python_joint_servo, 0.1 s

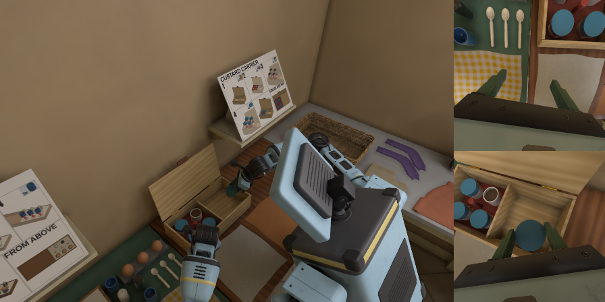R joints 129 27 -93 100 -108 64 -134, 601 -25 132, 48 31 -82, 55 -84 0, 59. L joints 112 69 -62 126 89 -98 45, 446 315 149, 21 -4 -98, -17 -98 0, 91. Torso joints 337. Base. Camera 15 663 1141, 51 -57 -65, -75 -67 0
right.servo_j([2.245, 0.467, -1.618, 1.750, -1.891, 1.111, -2.341])
right.gripper.move(0.059)
left.servo_j([1.954, 1.210, -1.085, 2.204, 1.556, -1.714, 0.790])
left.gripper.move(0.091)
torso.move(0.337)
base.move(0.000, 0.000, 0.000)

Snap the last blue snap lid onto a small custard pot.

right.servo_j([2.228, 0.369, -1.608, 1.639, -1.876, 1.084, -2.406])
right.gripper.move(0.049)
left.servo_j([1.954, 1.211, -1.085, 2.204, 1.556, -1.713, 0.790])
